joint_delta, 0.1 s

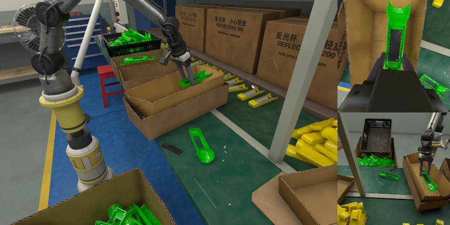R joints -19 27 24 79 20 37 -53, 503 227 142, 18 28 -94, 85 -53 0, 42. Camera 722 -526 481, -33 78 -54, 93 36 -6

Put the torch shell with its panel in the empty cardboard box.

R490527530499531446472490
